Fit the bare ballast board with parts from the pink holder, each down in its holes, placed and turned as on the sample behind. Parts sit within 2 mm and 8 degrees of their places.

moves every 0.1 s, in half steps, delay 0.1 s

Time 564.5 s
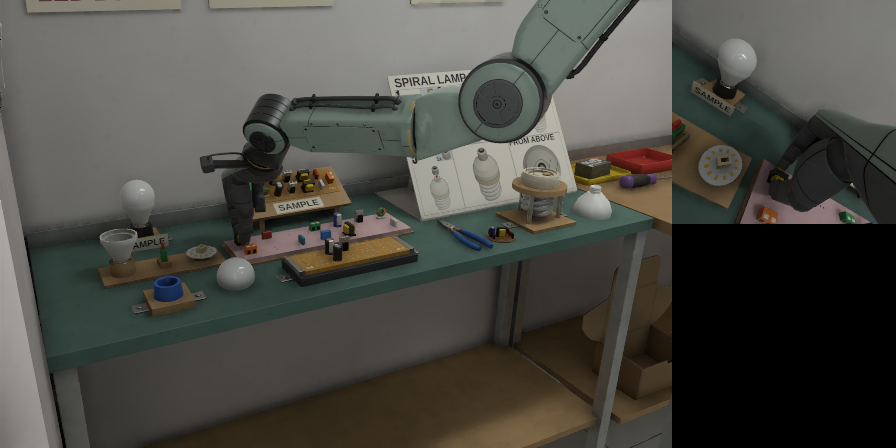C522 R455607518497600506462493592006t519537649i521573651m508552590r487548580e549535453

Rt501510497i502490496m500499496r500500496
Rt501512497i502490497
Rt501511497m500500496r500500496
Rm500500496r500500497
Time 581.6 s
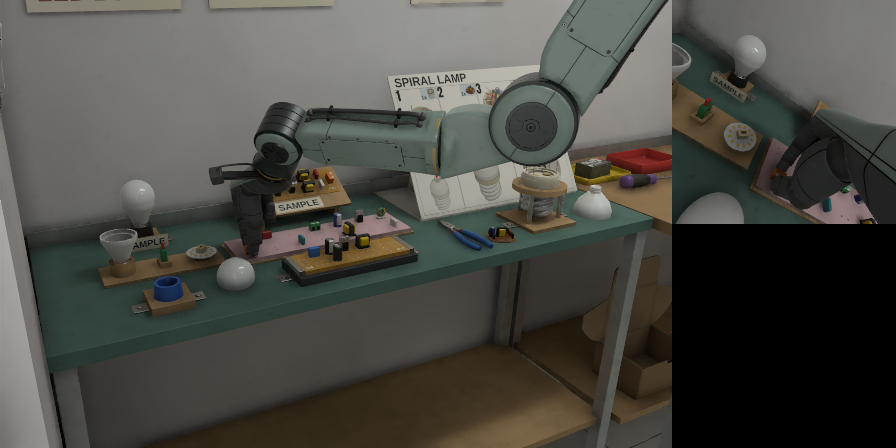C522 R460608507497600506462493592000t519543648i522569650m508552585r487549575e557540446

Rm500500496r500501497
R500498500
R500488500m500500496r500501497
R502476501
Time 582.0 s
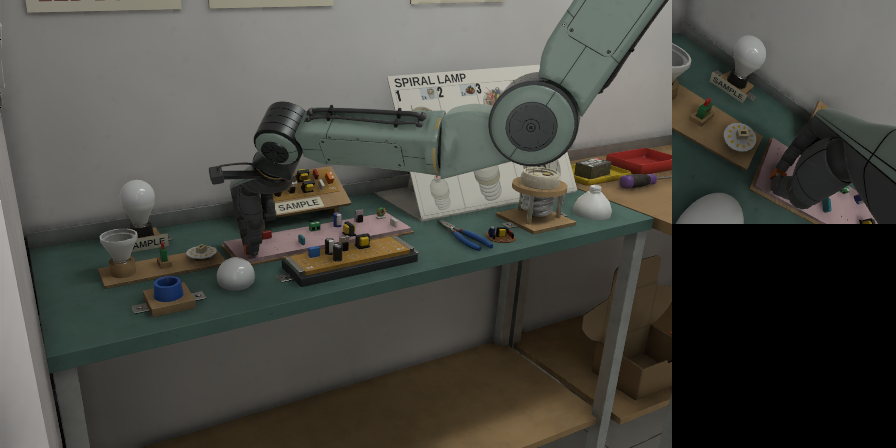C522 R460608507497600506462493592000t519544648i522569650m508552581r487550572e557540446

R506454502500498500500m500500497r500501497
R514440501500494500500m500501498
R535456503500476500500
R554482504500458500500m500501498r500501499
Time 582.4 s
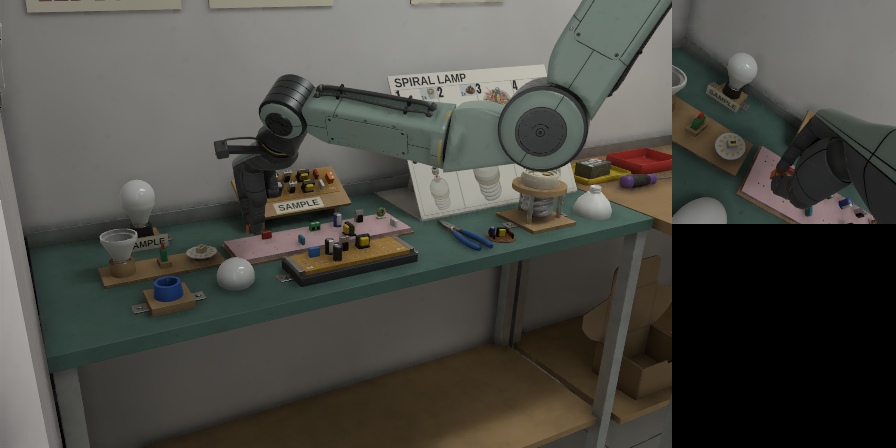C522 R463597507496600506458493591000t519544648i522569650m508553577r487551568e560542446

R563494506500454500500
R563498506498456499500
R563502506498456499500
R560502506500456500500
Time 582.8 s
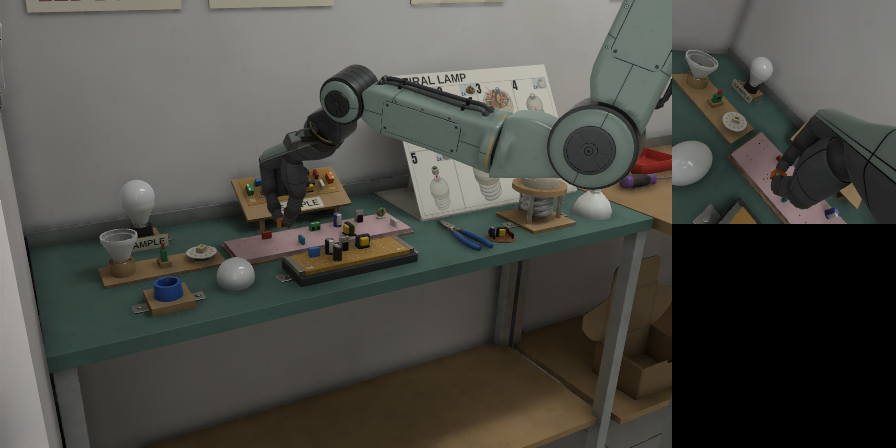C522 R476596508495600504430494571000t519544648i522569650m508554576r487552568e575547443

R560502506500456500500
R563502506500456500500
R563500506500456500500
R561500504500456500500
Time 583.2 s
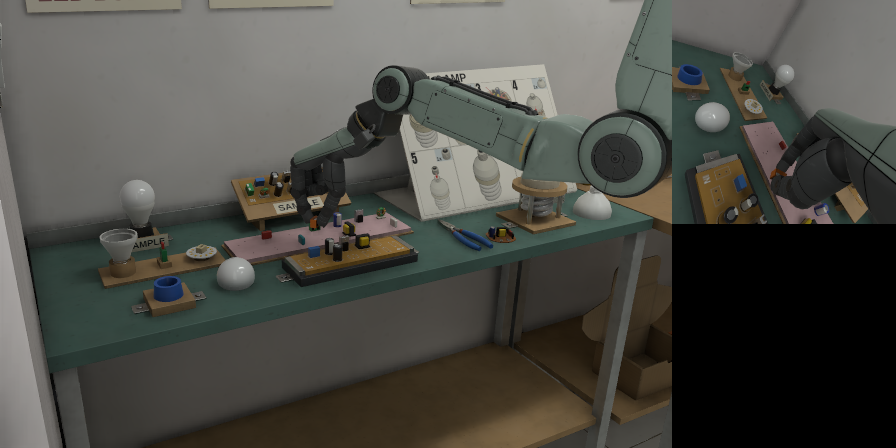C522 R490596509493600503410493543000t519544648i522569650m508554575r487552568e585549441

R564502504500452497500
R569500507500450497500
R573500508498446499500t502508498
R576502508500444497500
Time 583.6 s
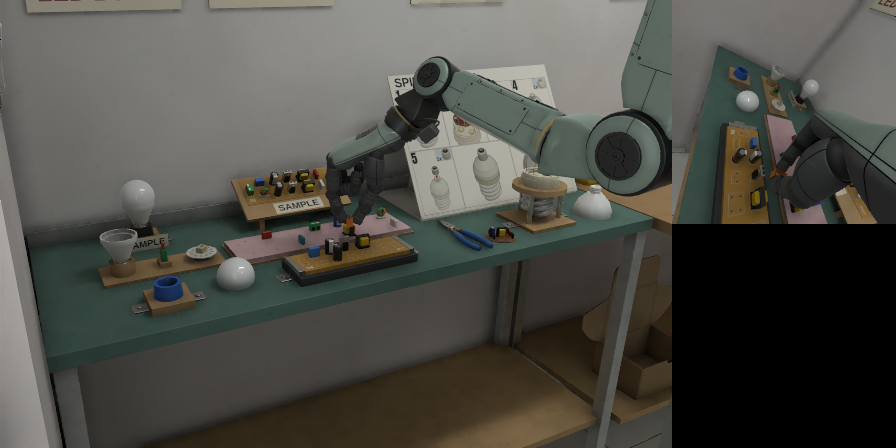C522 R505596511493600501401493507000t519544648i522569650m508554575r487552568e589549442

R574504507498444496500
R565508505498446496500
R545524506498462496500
R525542503498484496500
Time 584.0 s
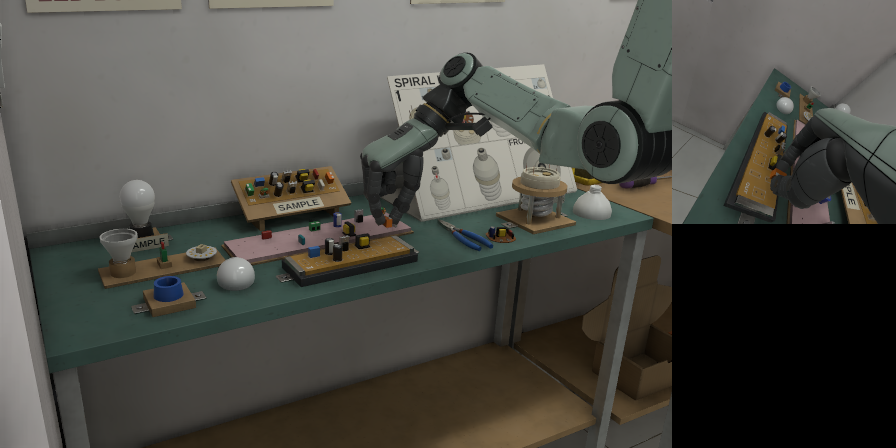C522 R520598512493600498406493467000t520543648i522569650m508554575r487552568e588548449

R513536499
R504516498
hold
hold
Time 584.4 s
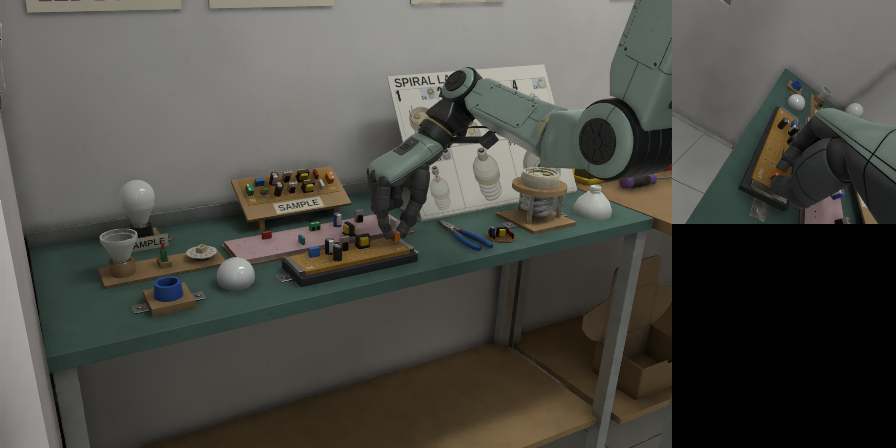C522 R522603512494600497407494464000t520543648i522569650m508554575r487552568e588548451

R500500500501500498500
R500502500
R500502500501500498500
R500502500
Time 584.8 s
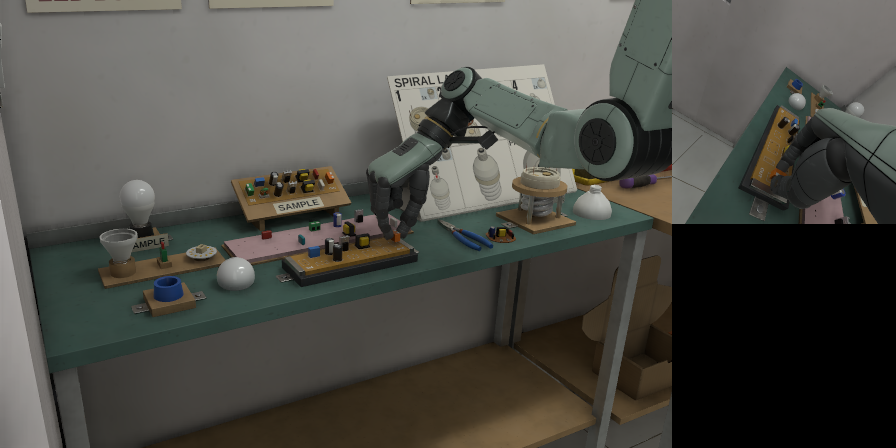C522 R522604512495600498407495464000t520543648i522569650m508554575r487552568e588548451

R500504500
R500506500
R500506500
R500506500
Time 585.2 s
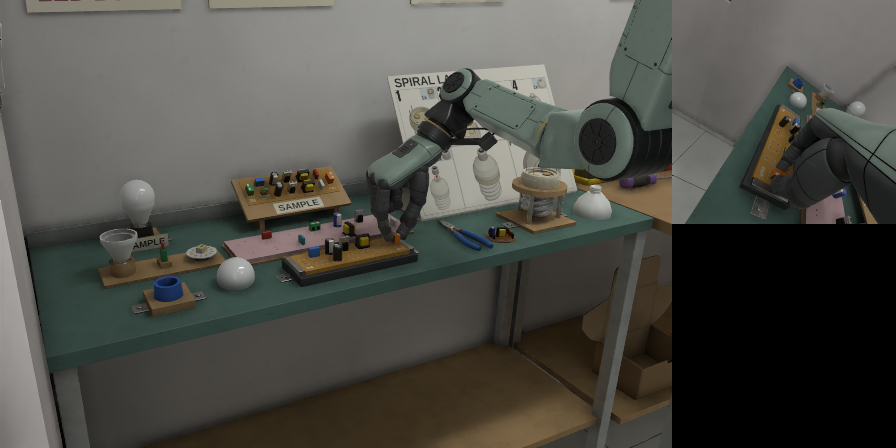C522 R522605512495600498407495464000t520543648i522569650m508554575r487552568e588548451

hold
hold
R500500500
hold
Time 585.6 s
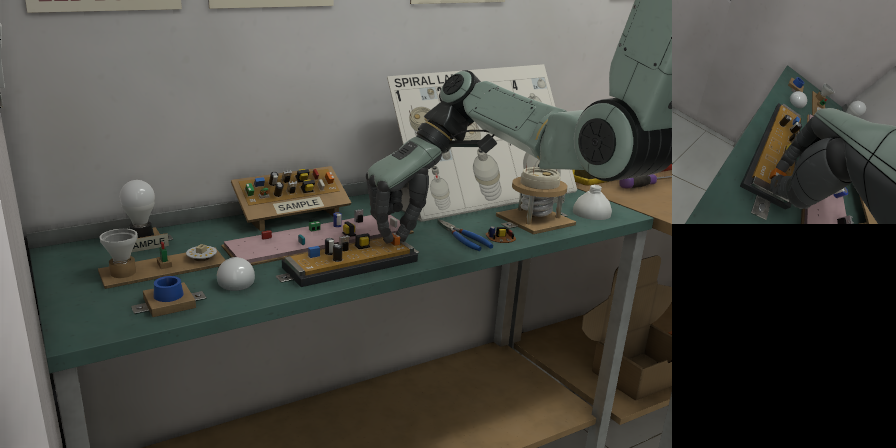C522 R522605512495600498407495464000t520543648i522569650m508554575r487552568e588548451

Rt501506498i501494498
Rt500502499i500498499
R500502500t500499500i500501500
hold
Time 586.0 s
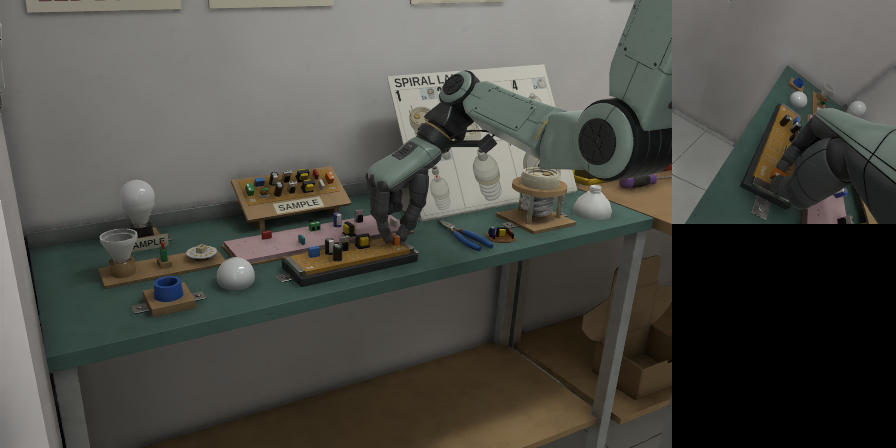C522 R522605512495600498407495464000t520543648i522569650m508554575r487552568e588548451

Rt500499500i500501500
Rt500498500i500501500
Rt500496500i499503500
Rt500491501i499507500m500499503r500499503
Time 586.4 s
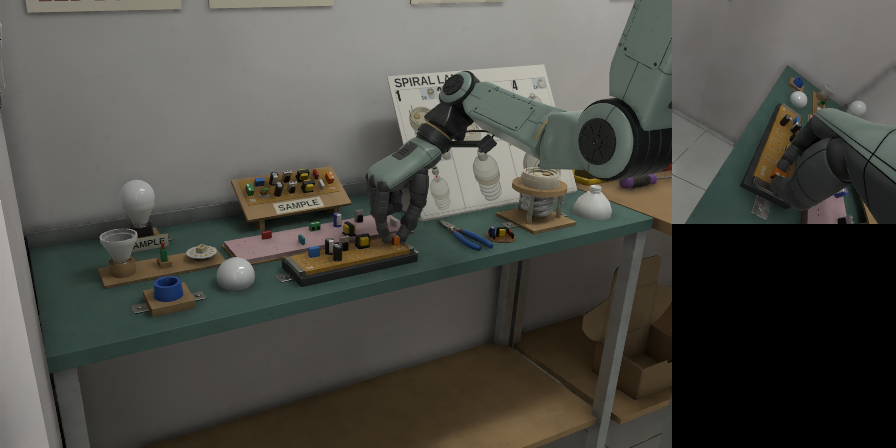C522 R522605512495600498407495464001t520542648i521571650m508554575r487552568e588547451

Rt500490501m500499505r500498507
Rt500490501m500497507r500497508
Rt500495500m500500508r500498508
Rt500501500
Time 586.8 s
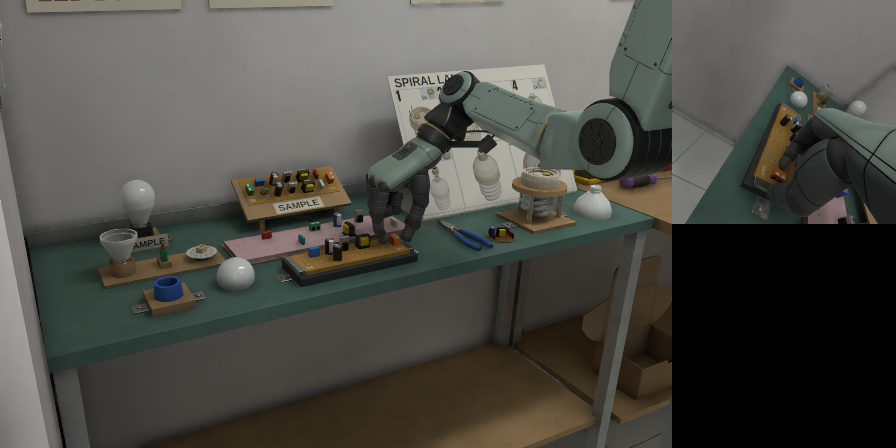C522 R522606512496600498407495464013t520532649i521578650m508551582r487549575e588548451

Rm500500504r500500503
Rm500500503
Rr500500501
Rm499501502
Rm499501502
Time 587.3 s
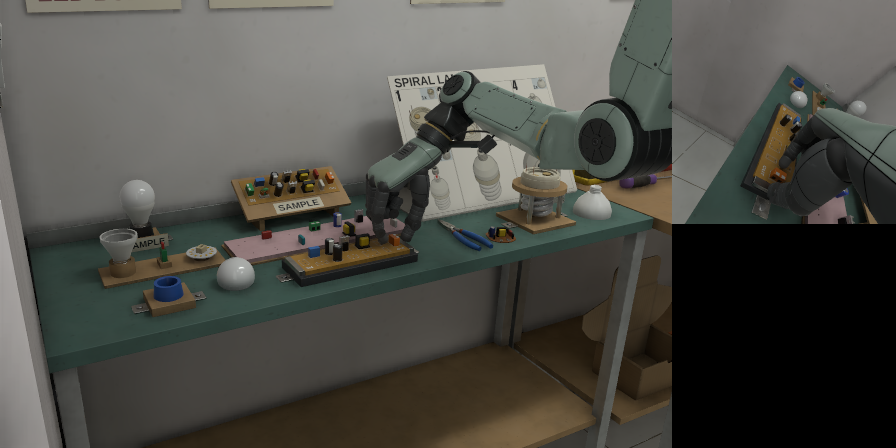C522 R522606512495600498407495464012t520534649i521578650m508552588r487548579e588548451

R500496500t500498500i500502500
R500478500m500500501
R494462501
R466466505
R437478512
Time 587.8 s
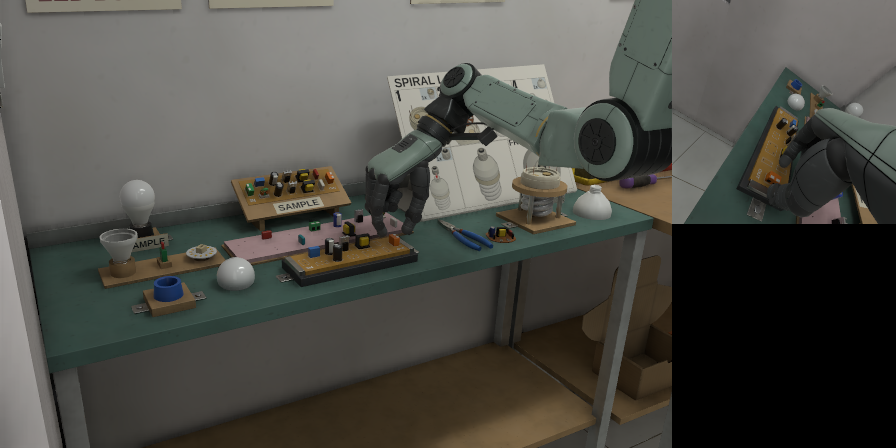C522 R522601512495600498407495464015t520532649i521580650m508553590r487548579e588547451

R416490518499498502500
R403498521
R399498521
R400498519
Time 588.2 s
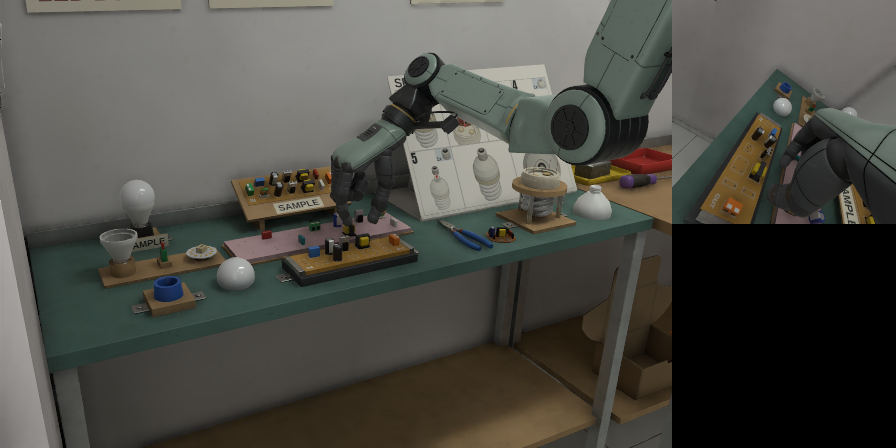C522 R504598516495600497407495463015t520532649i521580650m508553590r487548579e579544460

R402498520500500503500
R402500520
R404500520500500503500
R409500521
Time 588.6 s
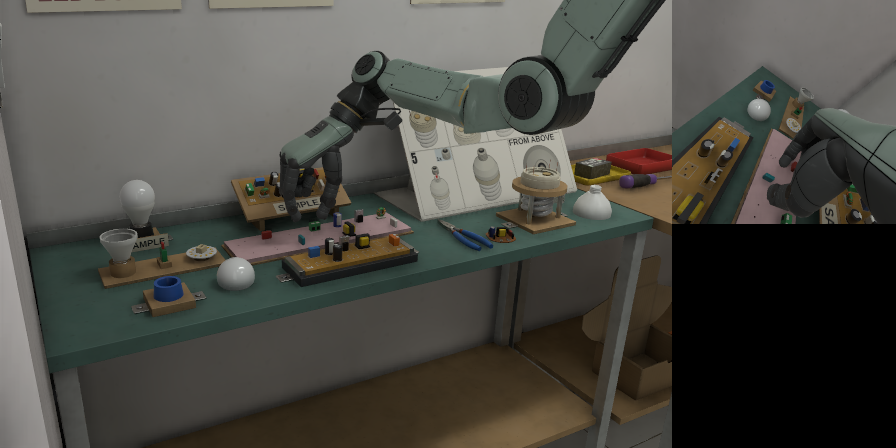C522 R482598520495600497407494463015t520532649i521580650m508553590r487548580e565536471

R429512516500498503500
R454524509
R478520506
R495508504
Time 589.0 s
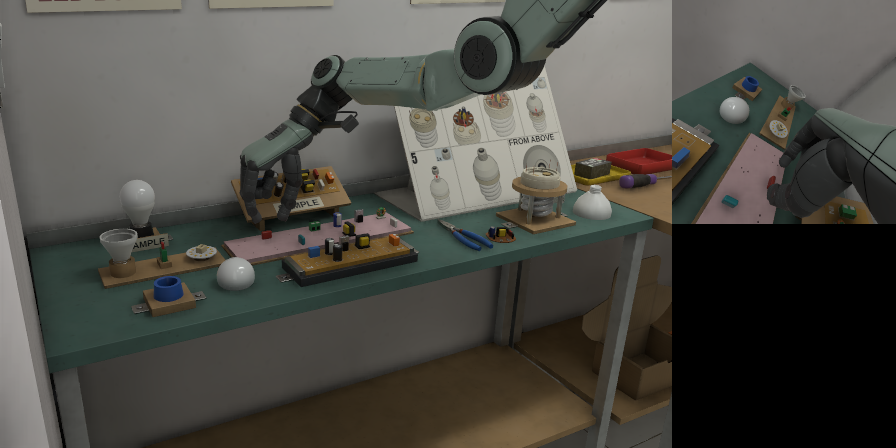C522 R466601523495600496408494462015t520532649i521580650m508553590r487548580e552525480

hold
hold
R500512500t500502500
R500526500t500503500i500499500
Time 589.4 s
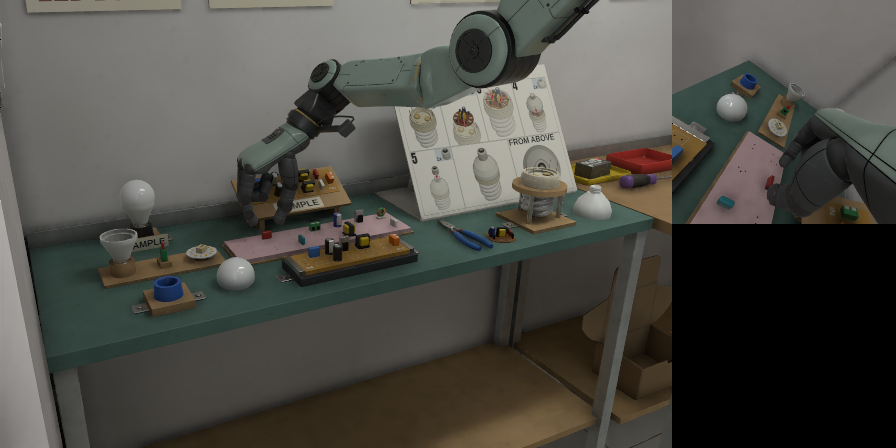C522 R465602523494600497408493462015t520532649i521580650m508553590r487548580e551523481

R500528500t500507499i500495499m500500498r500500498
R499524502t499501500i499500500m501500500r500500501
R500516500t500504499i500497499m500500499r500500499
Rt500498500i500501500m500500501r500500501
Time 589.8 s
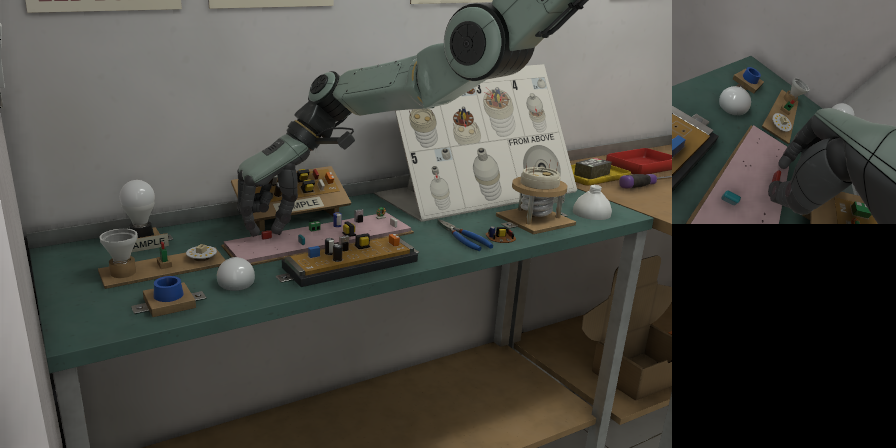C522 R465608523494600496408493462009t520537648i521577649m508552588r487548579e549521483

Rt500497500
Ri500501501
Rt500499501i500501501
Rt500503501i500497501
Ri500495500
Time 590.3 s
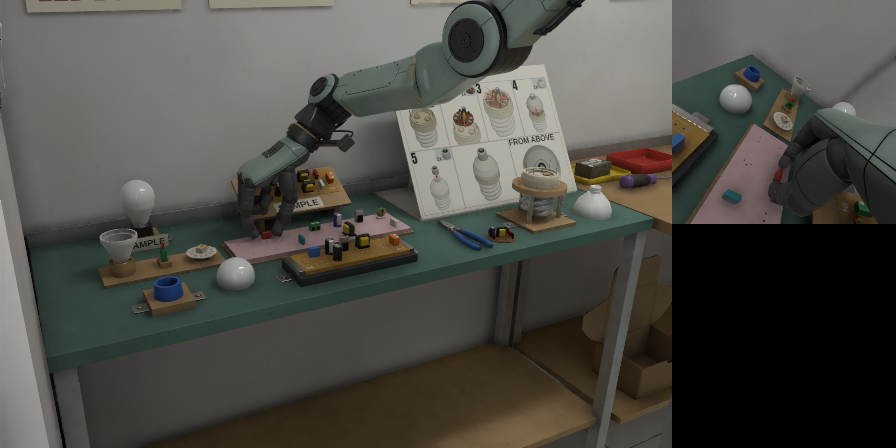C522 R465608523494600497408493462011t520535648i521579650m508552589r487548580e549521483

Rt500505500i501494500
Rt500506500i501493500
Rt499503500i500496500
Rt500505498i500496498
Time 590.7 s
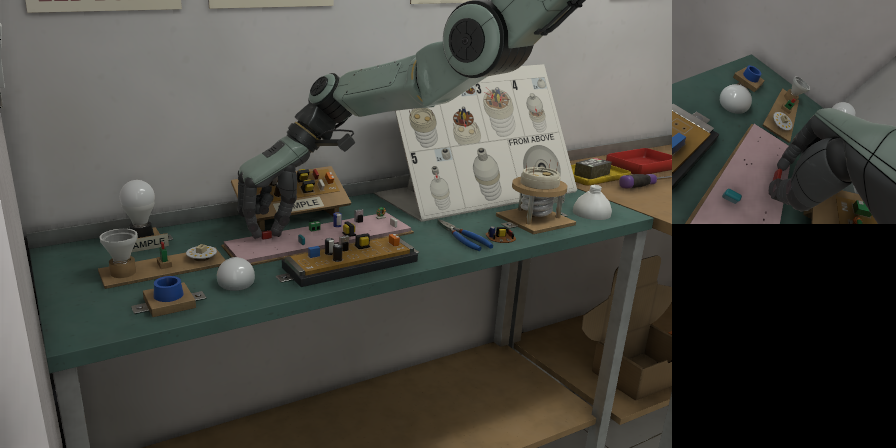C522 R465608524494600497408493462005t520538650i521573651m508552589r487548580e549521483

Rt500508497i501492497m500500497r500501497
Rt501512496i502490496m500500496r500500496
Rt501511497
Rm500500496r500500497
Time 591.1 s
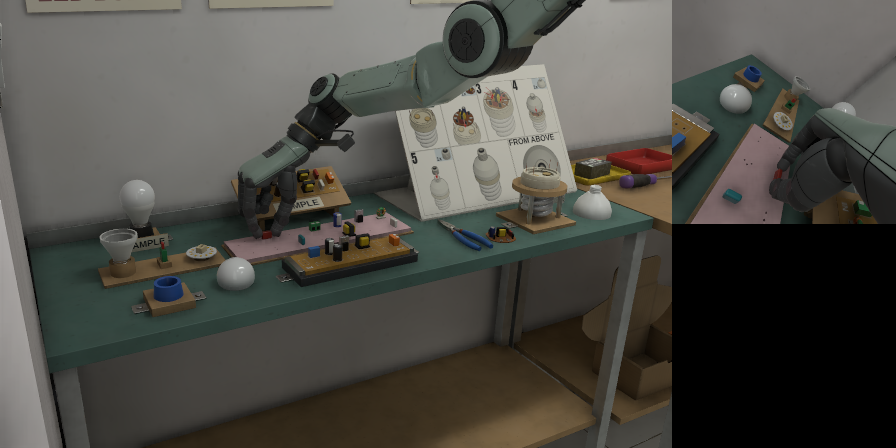C522 R465608524494600497408493462004t520539649i521573650m508553587r487549577e549521483

Rm500500496r500500497
Rm500500496r500500497
R500500500m500500496r500501497
R500490500m500500496r500501497
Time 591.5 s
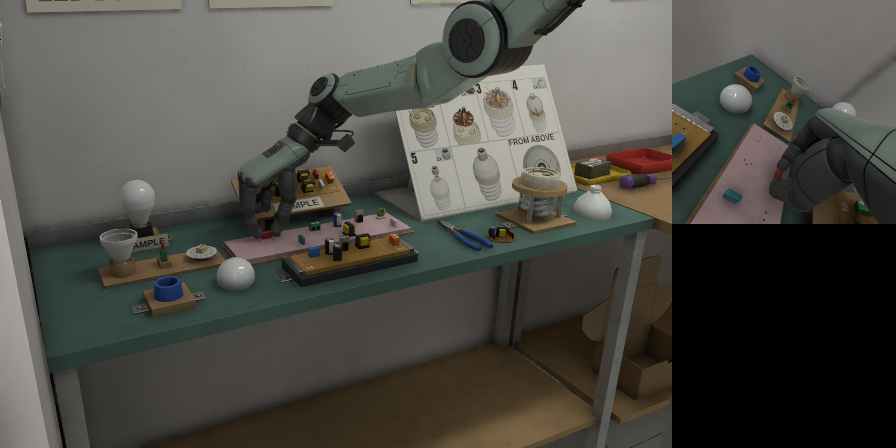C522 R465608524494600497408493462004t520539649i522572650m508553582r487549573e549521483

R501478498
R504458498500502500500t501511497m500500497r500501497
R510444497500504500500
R518452496500514500500m500501498r500501498
